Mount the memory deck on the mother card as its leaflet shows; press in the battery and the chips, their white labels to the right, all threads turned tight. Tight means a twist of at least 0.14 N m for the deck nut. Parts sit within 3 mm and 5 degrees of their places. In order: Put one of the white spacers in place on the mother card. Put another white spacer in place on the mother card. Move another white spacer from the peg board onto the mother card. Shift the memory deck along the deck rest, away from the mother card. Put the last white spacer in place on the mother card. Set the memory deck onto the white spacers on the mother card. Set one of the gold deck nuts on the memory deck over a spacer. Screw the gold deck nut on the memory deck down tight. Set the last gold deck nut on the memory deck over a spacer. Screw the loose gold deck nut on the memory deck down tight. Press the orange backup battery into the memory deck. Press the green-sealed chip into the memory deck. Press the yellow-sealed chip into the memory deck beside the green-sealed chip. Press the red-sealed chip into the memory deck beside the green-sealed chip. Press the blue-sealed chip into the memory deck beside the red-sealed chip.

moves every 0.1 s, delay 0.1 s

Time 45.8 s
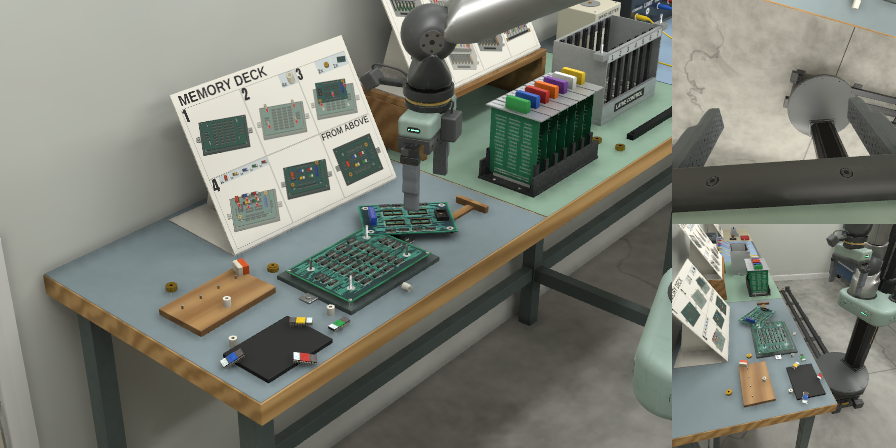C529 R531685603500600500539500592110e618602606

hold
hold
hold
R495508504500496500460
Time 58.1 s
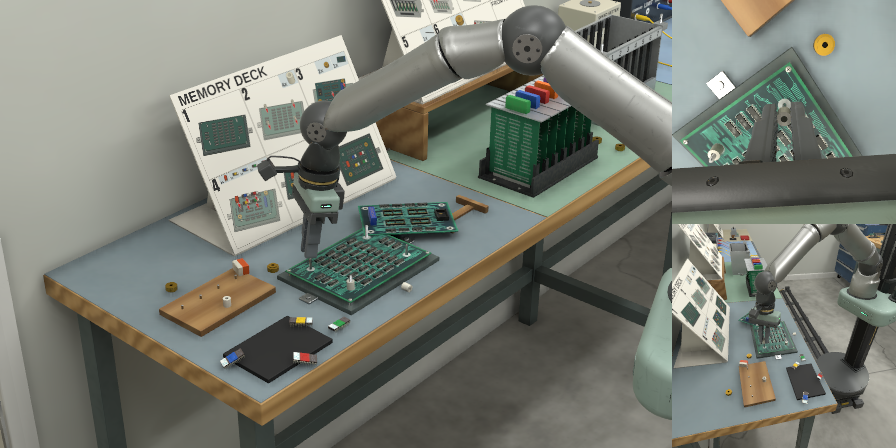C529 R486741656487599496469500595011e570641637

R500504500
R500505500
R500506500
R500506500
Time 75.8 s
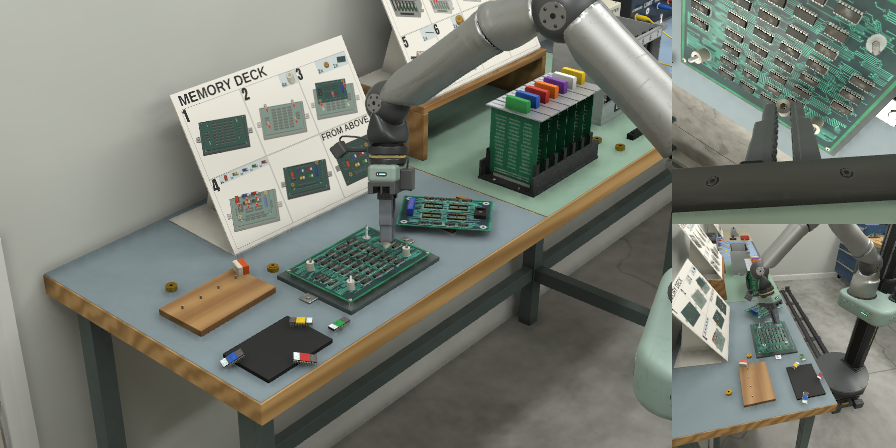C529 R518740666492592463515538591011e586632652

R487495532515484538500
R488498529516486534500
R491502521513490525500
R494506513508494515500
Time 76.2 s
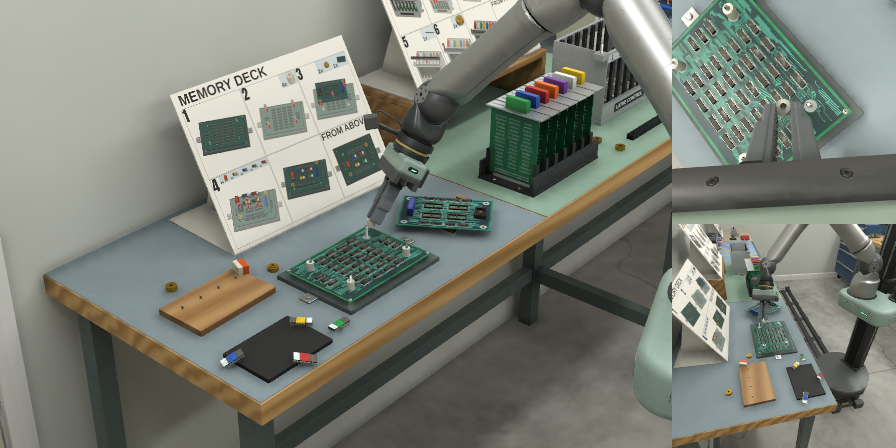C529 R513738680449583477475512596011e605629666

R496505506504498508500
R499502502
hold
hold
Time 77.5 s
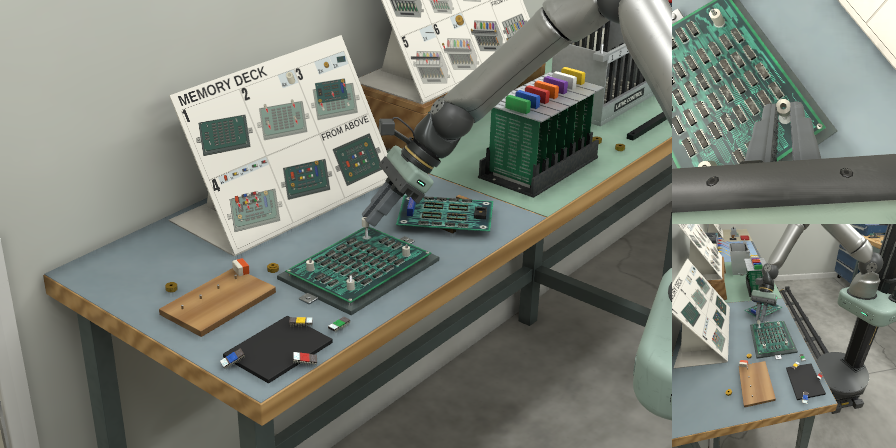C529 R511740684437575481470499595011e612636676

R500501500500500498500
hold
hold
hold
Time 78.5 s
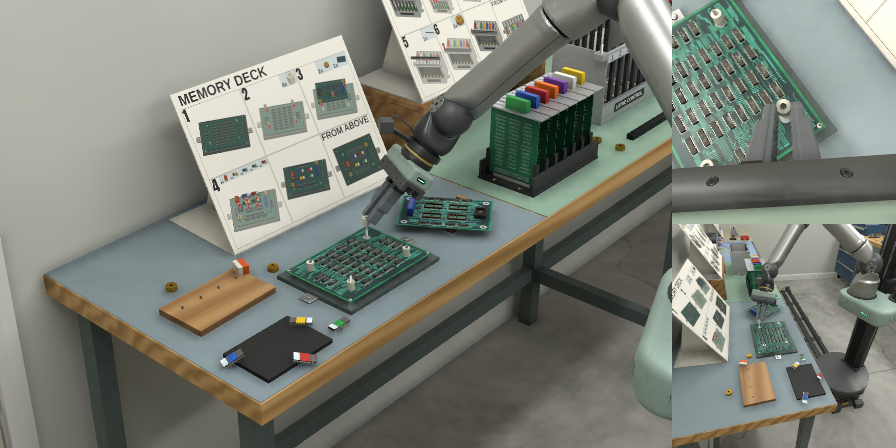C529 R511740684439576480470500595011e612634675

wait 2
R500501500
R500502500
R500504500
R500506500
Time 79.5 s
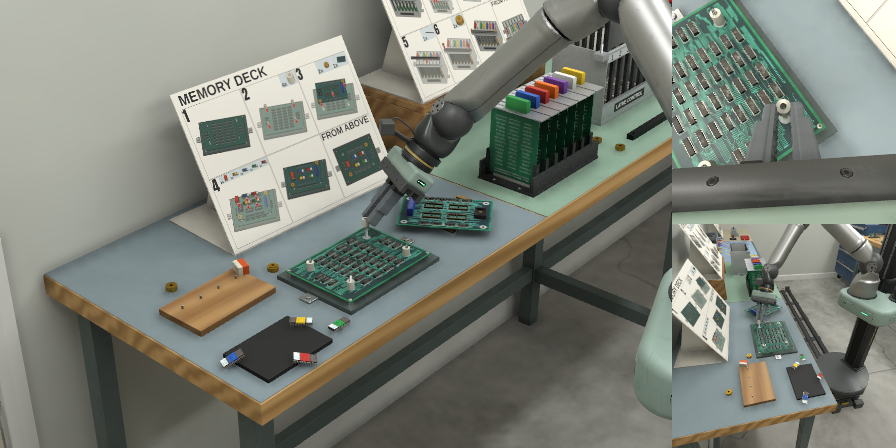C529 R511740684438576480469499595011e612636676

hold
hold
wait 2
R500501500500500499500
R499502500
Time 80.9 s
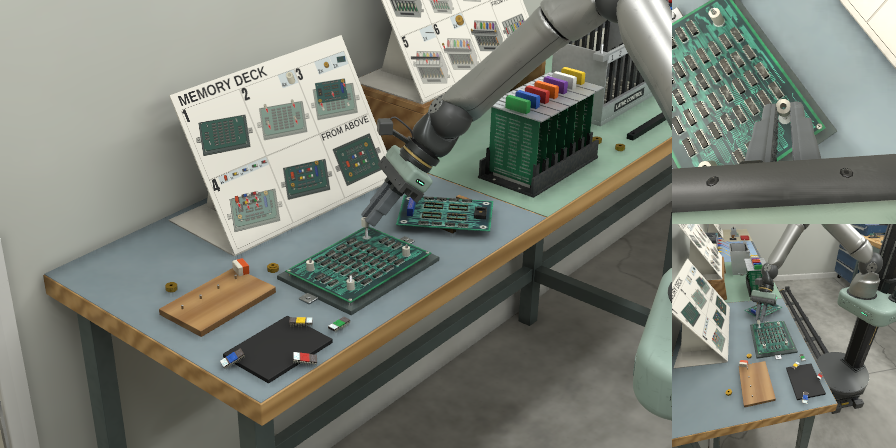C529 R511740684439576480469500595011e611635675

R500504499
R500504498
R500503498
R499503499
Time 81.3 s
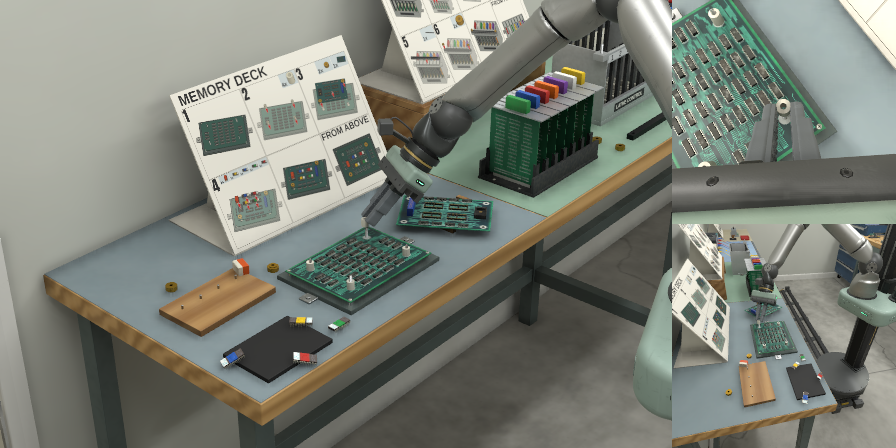C529 R511740684438576481470499595011e611635675

hold
R499503499
hold
R499503499
R498503499
hold
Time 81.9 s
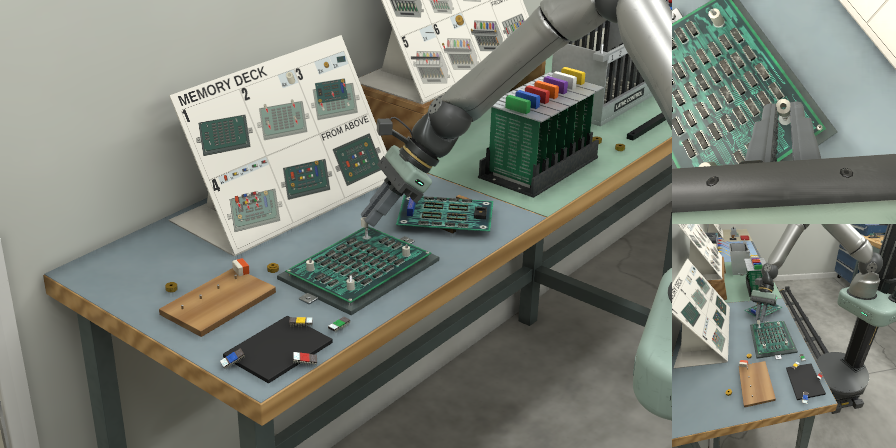C529 R510740684439576481470500595011e611635675

hold
hold
R499503499
R498503499
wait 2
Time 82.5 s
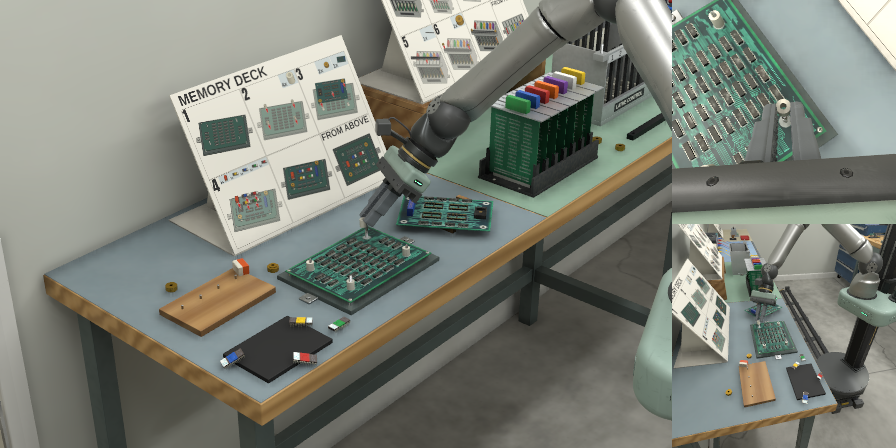C529 R510740683439577481470500595011e610635675

hold
R499503499
hold
R498503499
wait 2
R499501500
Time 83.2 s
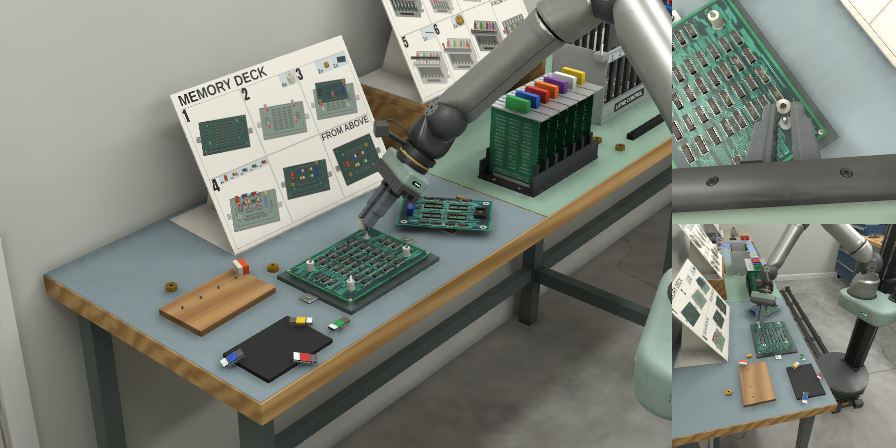C529 R509741683439577481470500595011e610636675

R498501499
R498503499
R498503499
R498503499
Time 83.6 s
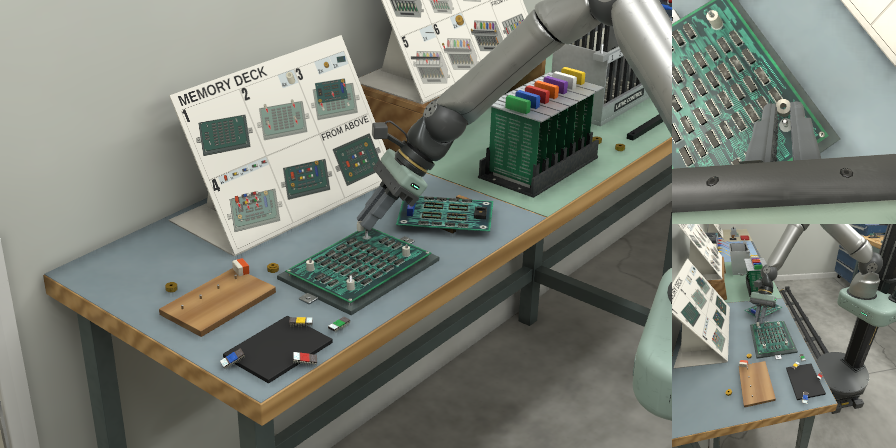C529 R509742683439577481470500595011e609636675

R497502499
R498502500
R498503500
R498503499
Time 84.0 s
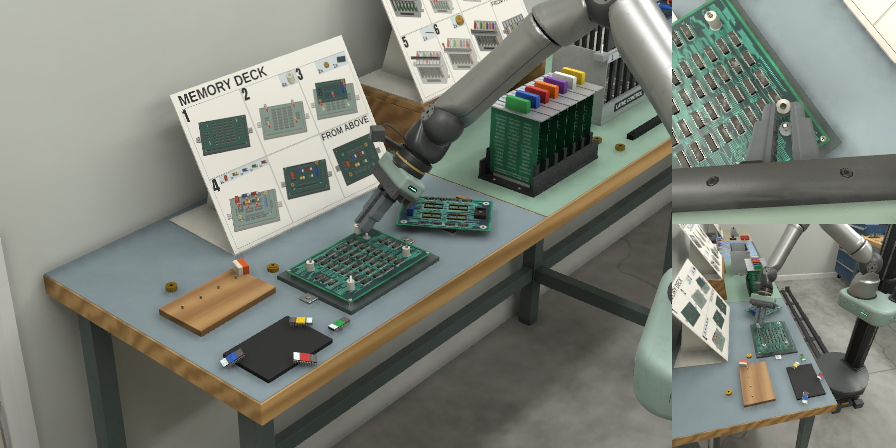C529 R508743683439577480470500595011e608637675

R497503499
R498503500
R498503500
R498503499
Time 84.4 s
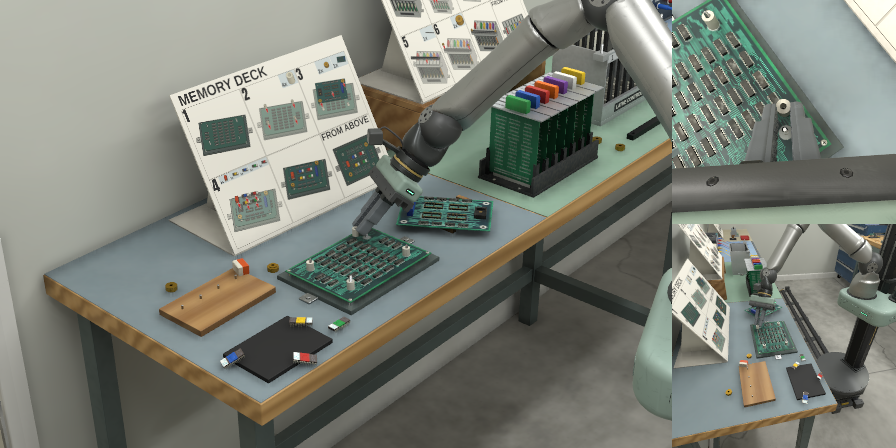C529 R507744682439577480470500595011e607638676

R498503499500499499500
R498503499
R497503499
R498504499
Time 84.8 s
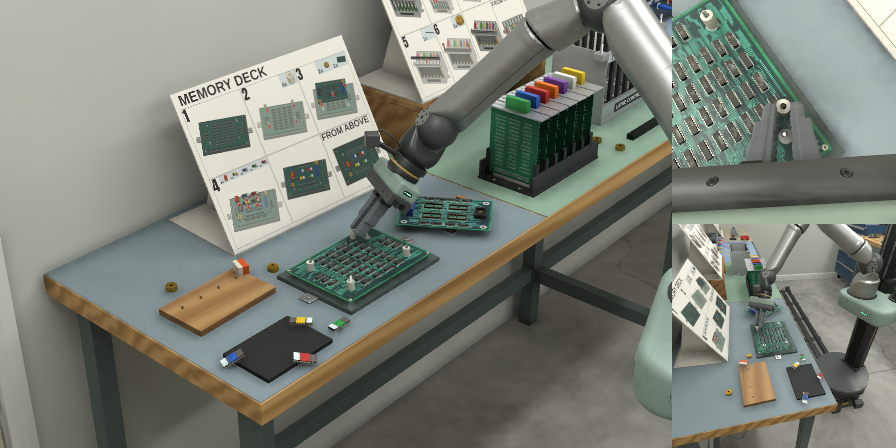C529 R506745682440577480469500595011e606639675

R498505499
hold
R498505499
R498504499
R499504499499500500500
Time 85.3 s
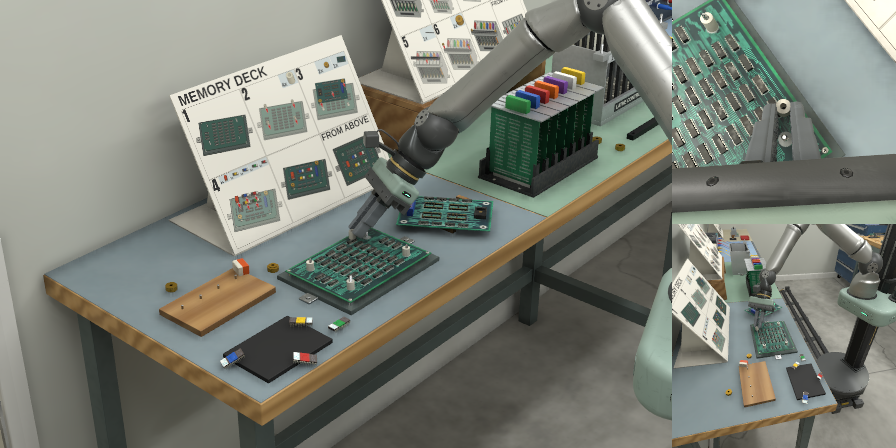C529 R505745682439577480469500595011e605640676

R499503499
R499503499
R498503498500500500500
hold
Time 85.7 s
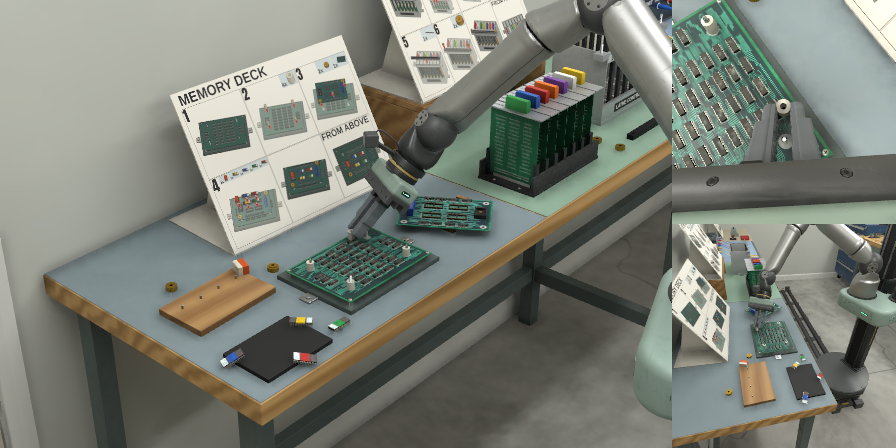C529 R504745682439576479469501595011e606640676

R499504499
R498504499499500500500
R497504499
hold
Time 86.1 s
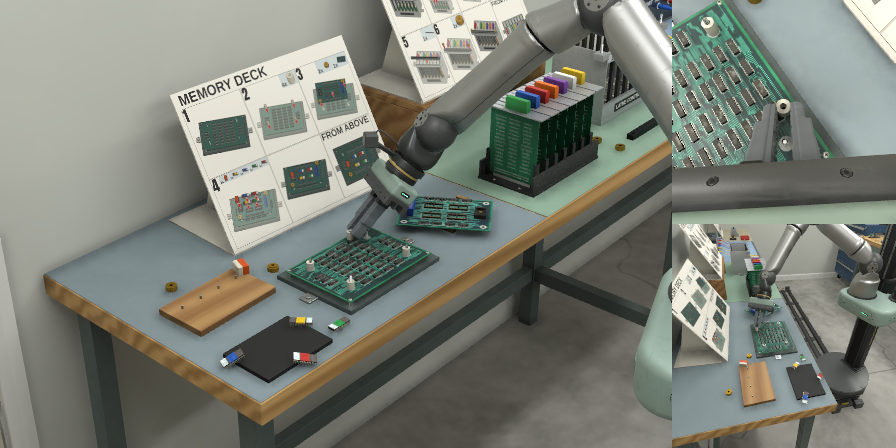C529 R504745681438575479469501595011e606641677

hold
R499503498
hold
R500500500500500500500
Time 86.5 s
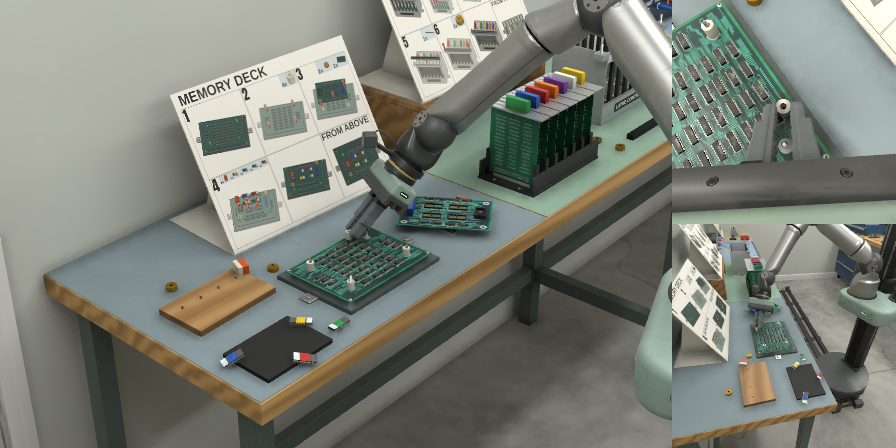C529 R504745681438575479469501595011e606641677

hold
hold
hold
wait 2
R502501501
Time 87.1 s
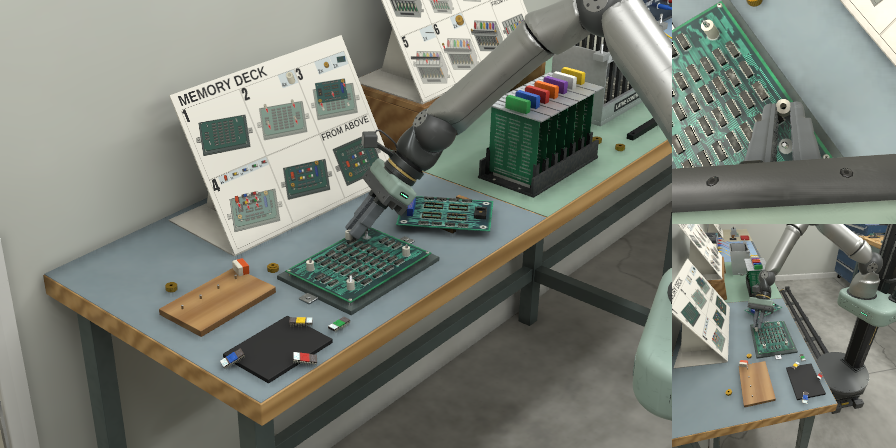C529 R504745681438575478469501595011e606641677

R505501502
R506501502
R506502502501500499500
R506502502
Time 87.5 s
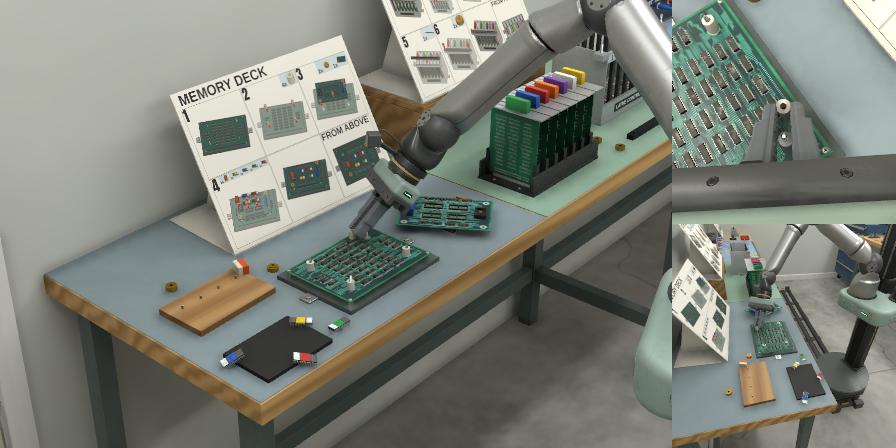C529 R505745682438575479469501595011e607641678

R506502502
R506503502
R506503502
R507503502501501499500
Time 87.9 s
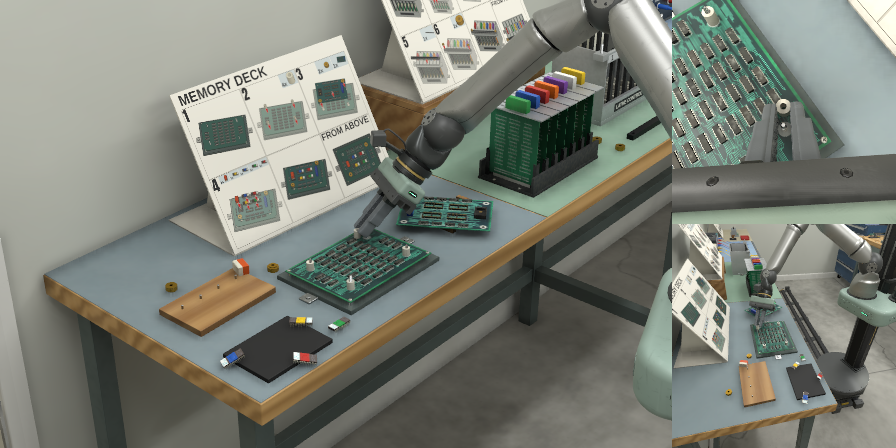C529 R508746683438575479469501595011e609640678

R505501502
R505500501500500499500
R505501502
R506501502
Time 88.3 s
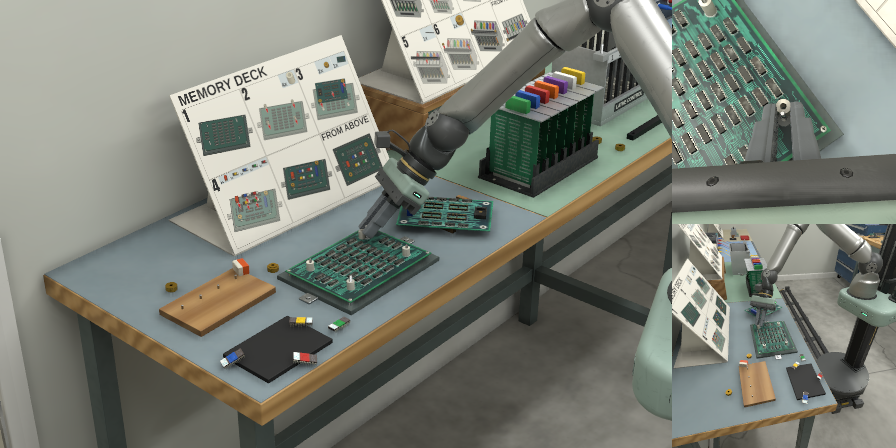C529 R509746683438576480469500595011e610640678

R501500500500500500500
hold
hold
hold
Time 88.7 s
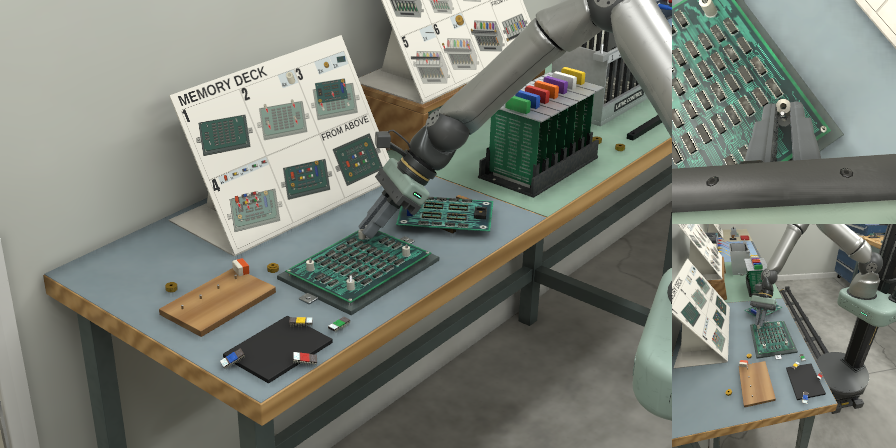C529 R509746683438576480469500595011e610640679

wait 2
R501490501500500499500
R501481501
R504481501
R508490502
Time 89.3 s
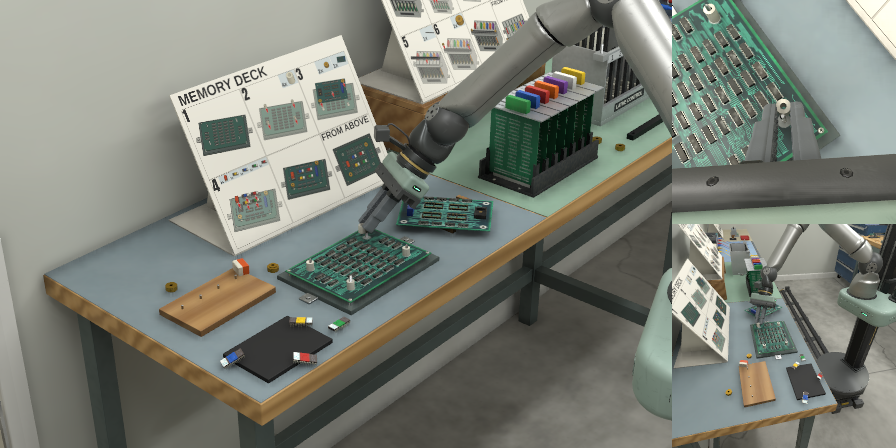C529 R509742683439577480469500595011e610637676

R507496502
hold
R499500500
hold
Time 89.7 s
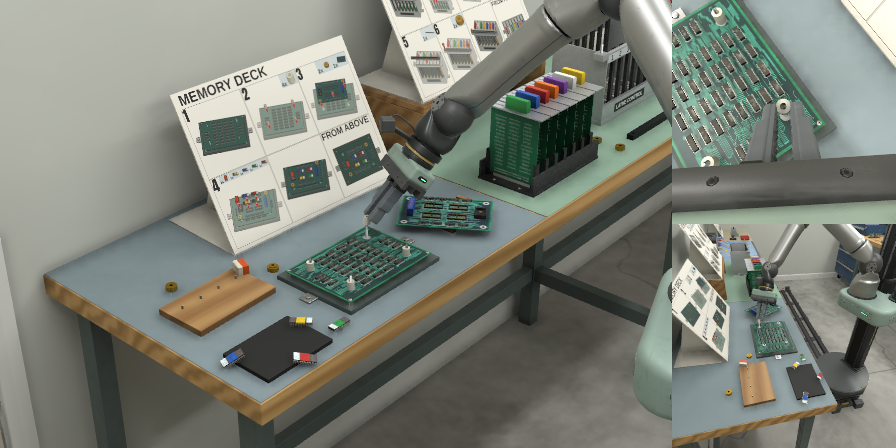C529 R512739684439577480469500595011e612634675

hold
R500502500
R500504500
R500506500501500497500
R499507500503500492500
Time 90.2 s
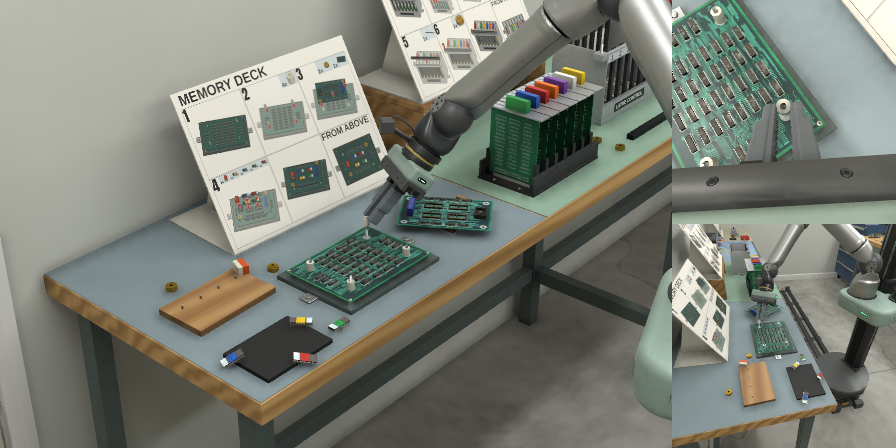C529 R512740684439577480469500595011e612635675

R498506499504500490500
R499505499503500494500
R500506500
R500507500
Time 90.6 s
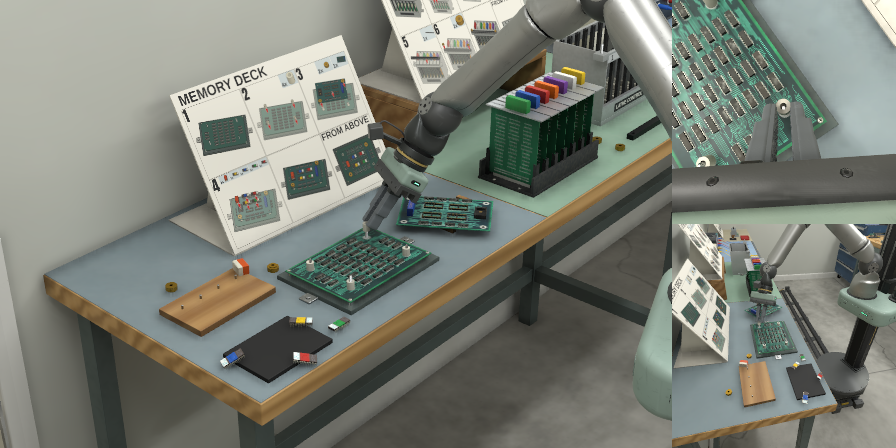C529 R511743684448584483469500595011e604632668

R500506500
R500505500
R500505500
R500503500
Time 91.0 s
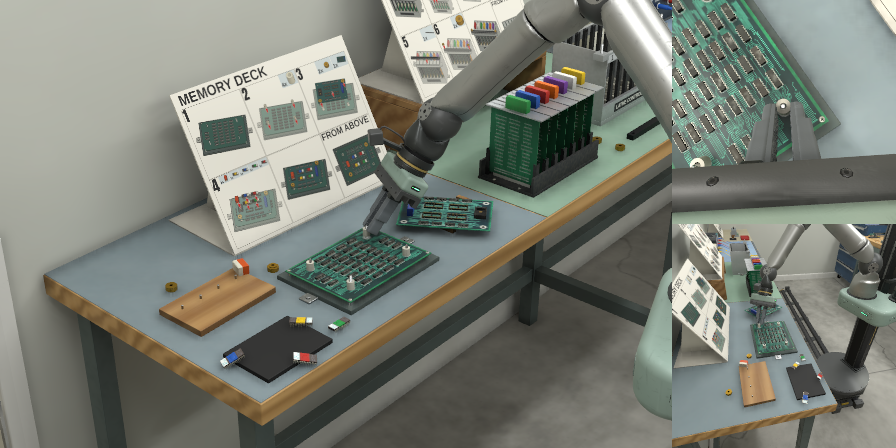C529 R511745684447583483469500595011e603634670

hold
hold
R500500500500500500510
R500500500500500500509
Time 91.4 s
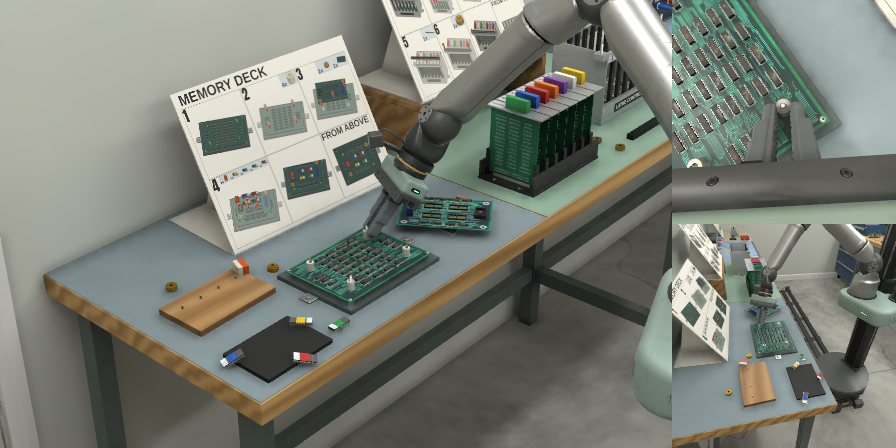C529 R511746684447583483469500595011e603635670

hold
hold
R500497500
R500489501501499499500
R503483505504495498500
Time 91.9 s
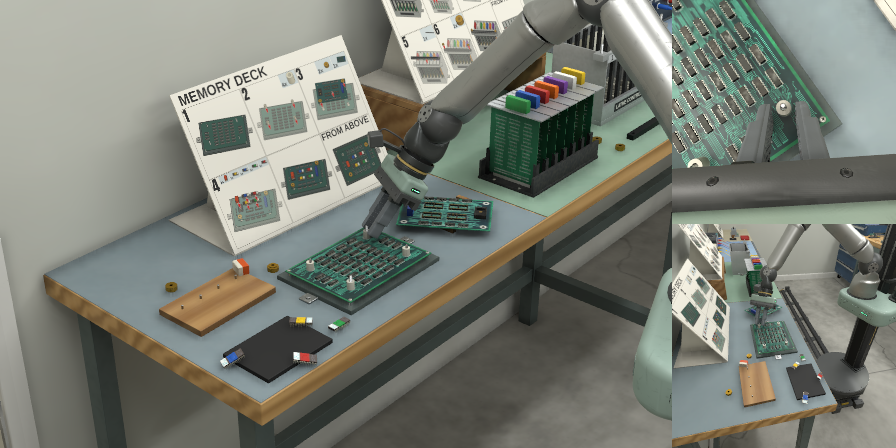C529 R511746684447583483469500595020e603634670

R510484513510485495500
R517488522516476491500
R520493527519471488500
R521496528518468486500
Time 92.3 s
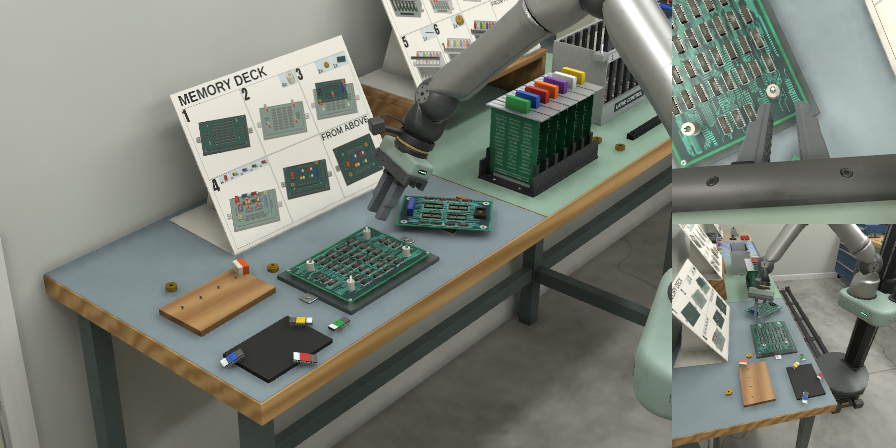C529 R516739689458589486449490586020e602630664

R522499529516466485500
R522501529514466485500
R521502526511469486500
R517504522508473488500
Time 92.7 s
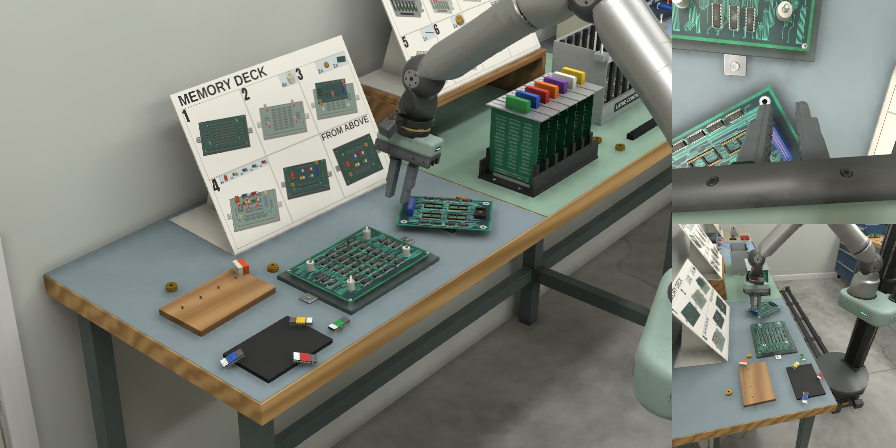C529 R526738702484599494412488546020e598631663

R511507515505481491500
R507508509503489494500
hold
R501501502
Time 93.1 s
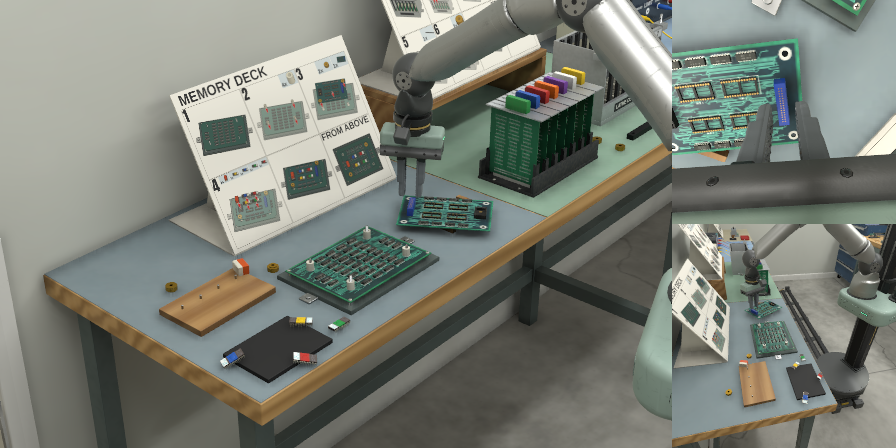C529 R531741709499600500401500517020e595635665

hold
hold
R499507499499500500500
R499513499
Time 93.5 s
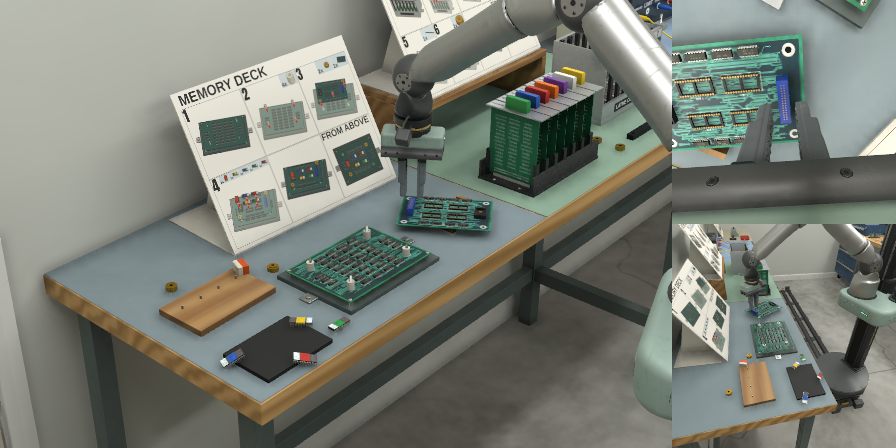C529 R532741709500600500401500517020e595635665

R500516499
R500514499
R500508500
hold
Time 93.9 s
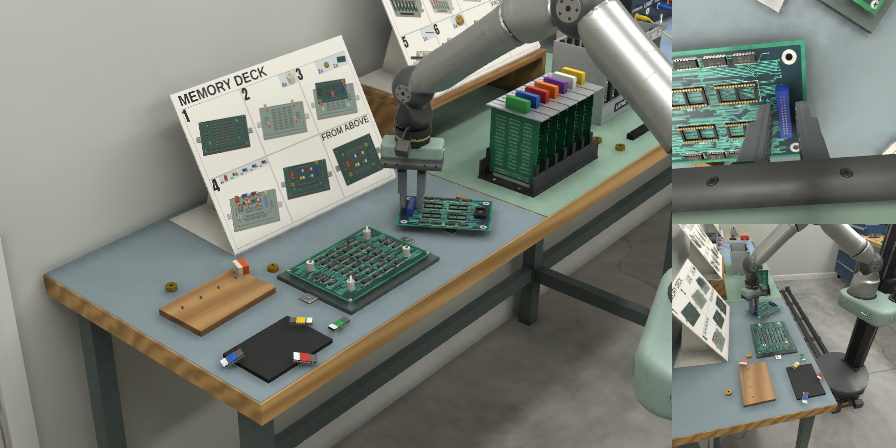C529 R531747709500600499401500517020e594639667

hold
hold
R500500500500500500480
hold
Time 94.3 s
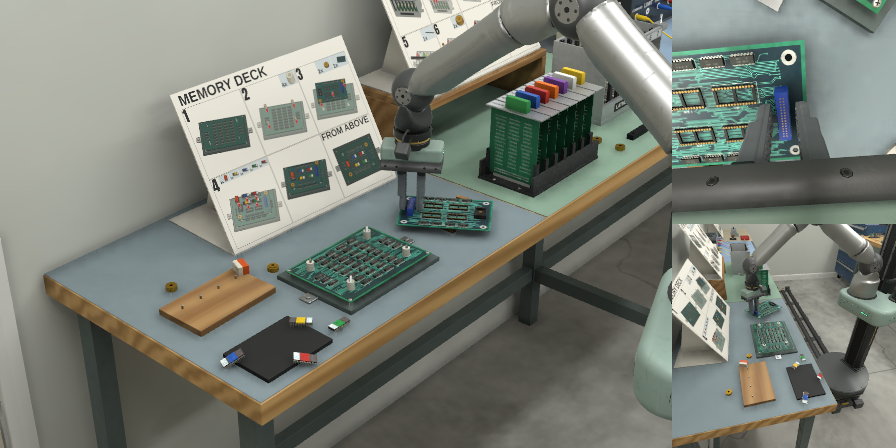C529 R531748709500600499401500517020e594639667

hold
hold
R500498500
R499490498500504500500
R498481494500510500500
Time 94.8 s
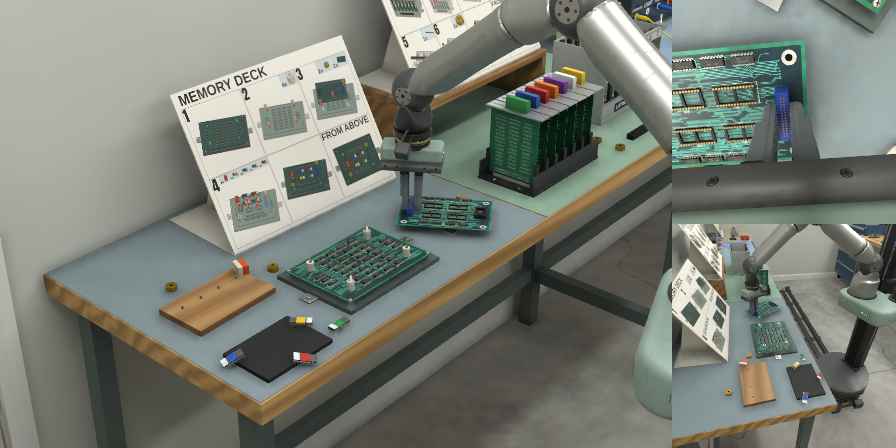C529 R531747709500600499401500517010e594639667

R495480487500522500500
R492484480500534499500
R491490476500541499500e487489473
R491494475500543499500
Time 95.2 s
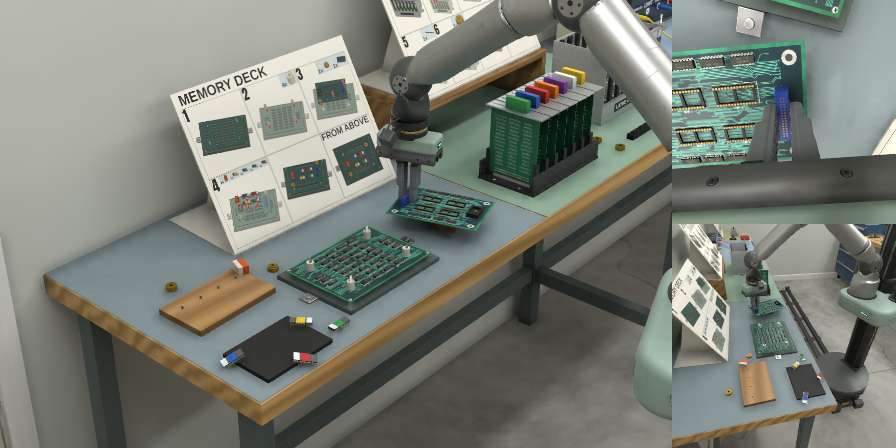C529 R529740704499600499412500548010e593633660

R490495475500544499500
R490497475500544499500
R490497475500544500500
R491497475500544500500
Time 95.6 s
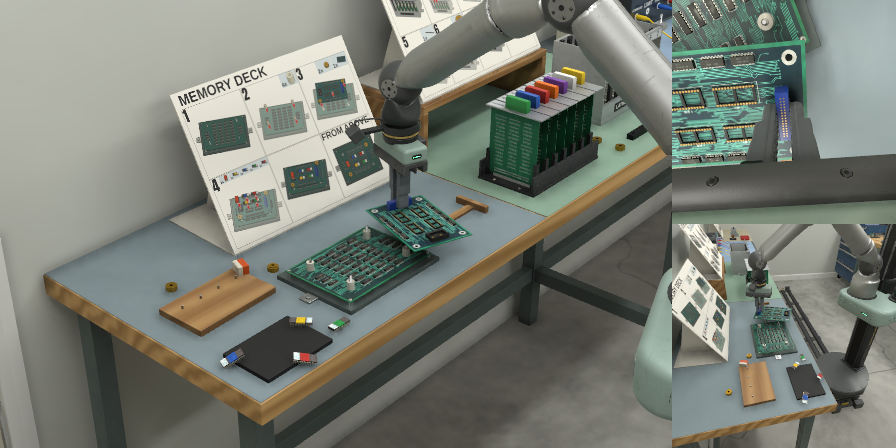C529 R525738693500600500461500592010e587630649

R491497475499544500500
R490498475499544500500
R491500476500541499500
R492502478500537499500
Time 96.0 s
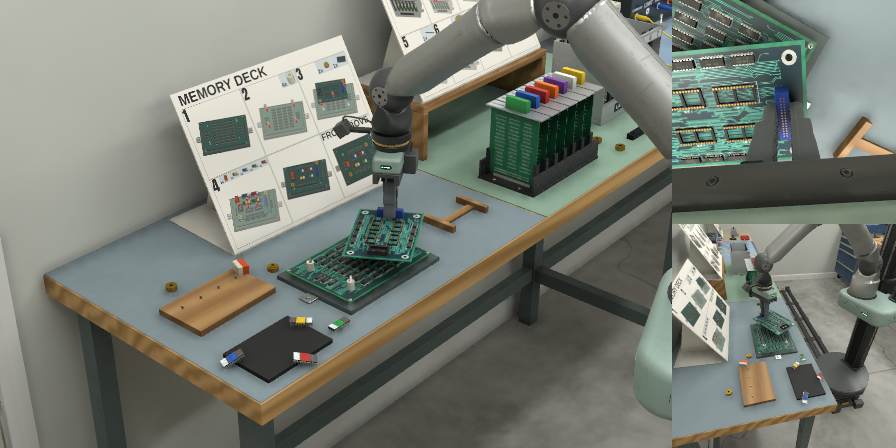C529 R520737682499600499527501596010e582628638

R494506484500528500500
R496508491500518500500
R498506496499509500500
hold
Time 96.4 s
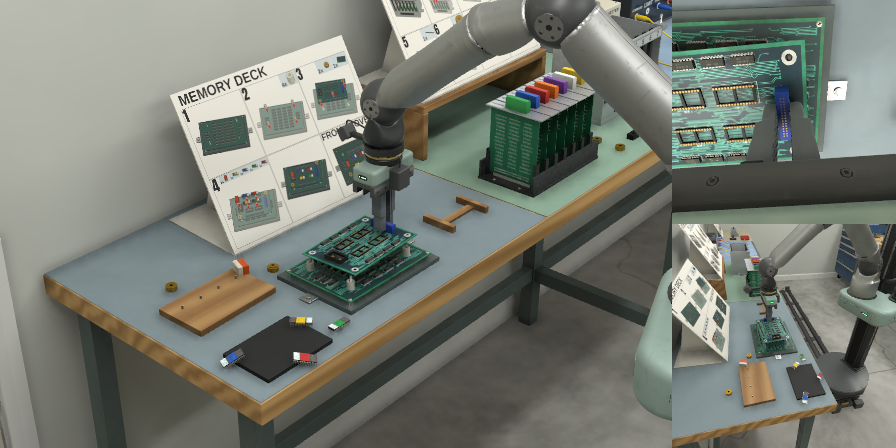C529 R517739675500600500565500576010e578629631

hold
hold
hold
R501501499500500501500
R501502499
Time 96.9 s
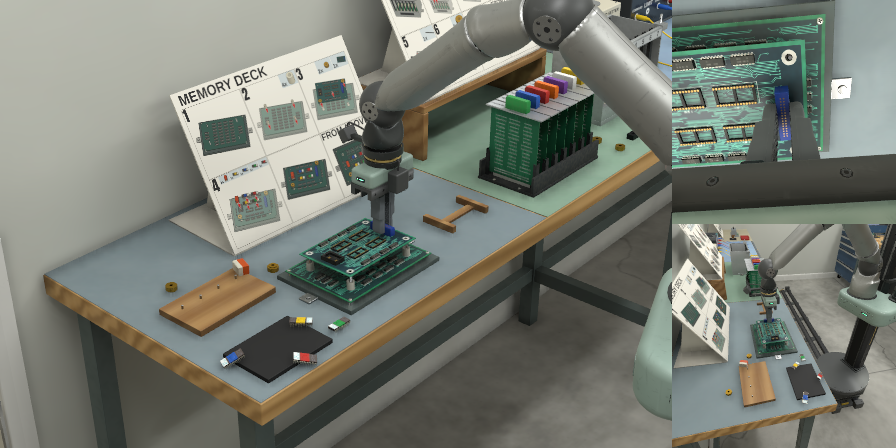C529 R517740674500600499567501574010e578630632

R501503500501500500500
R501505500
R500506499
R500506500
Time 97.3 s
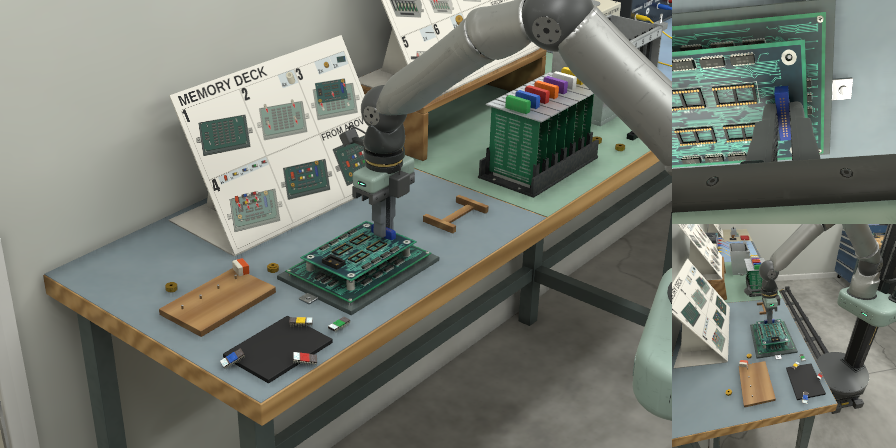C529 R518742674500600500567500574010e578630631

R500505500
R500504500
hold
hold
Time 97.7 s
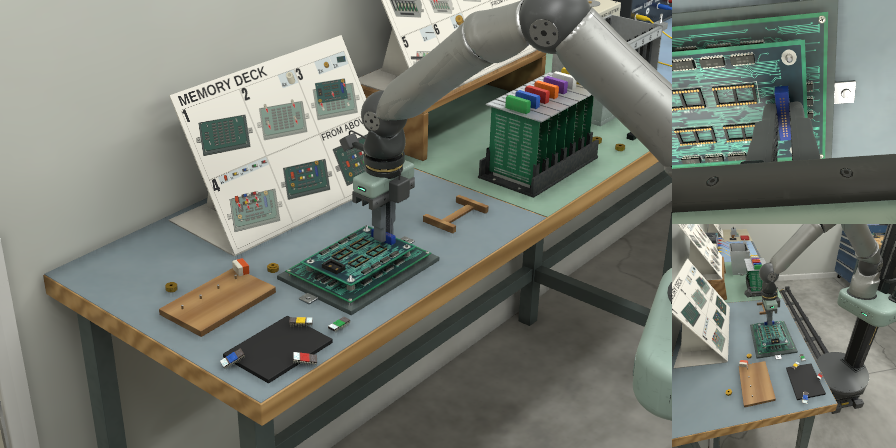C529 R518744674500600501567500574010e577631632

R500500500499500500520
hold
hold
hold
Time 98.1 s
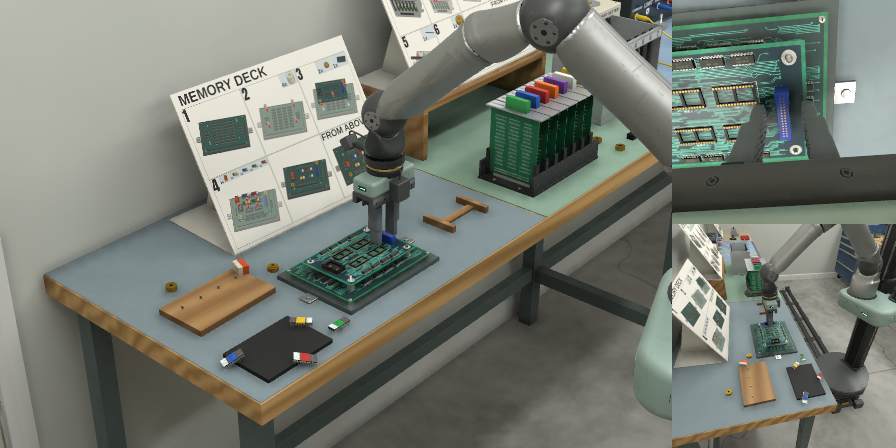C529 R518744674500600500567500574030e577631632

hold
R498492499501498500500
R494484498501494501500
R484484495502482504500
R473491492503470506500
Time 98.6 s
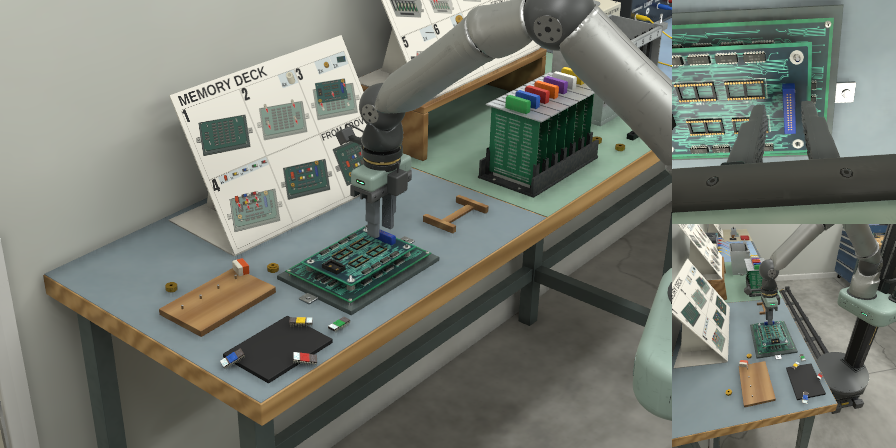C529 R516739673498600501561500579030e578629631

R466495490506463506500
R463498489508460507500
R462500488509459507500
R462500488510459506500
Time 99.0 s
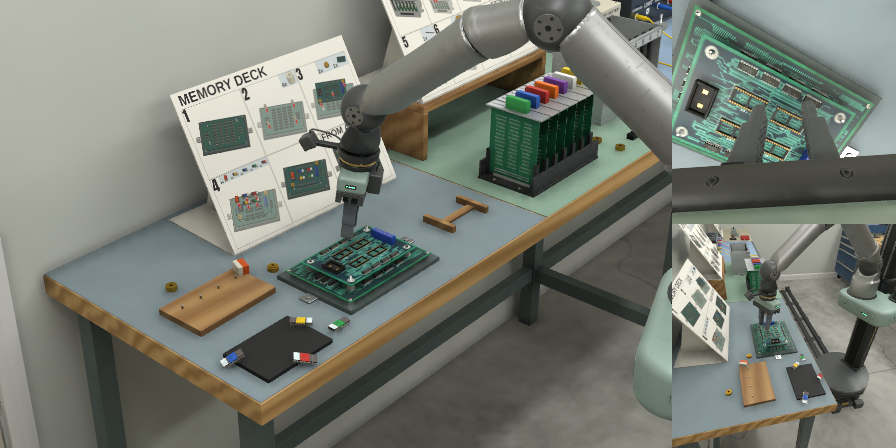C529 R500737669486599506508495600030e578630632

R462499488511459506500
R463499488512460505500
R463499489514460505500
R462499488516460504500
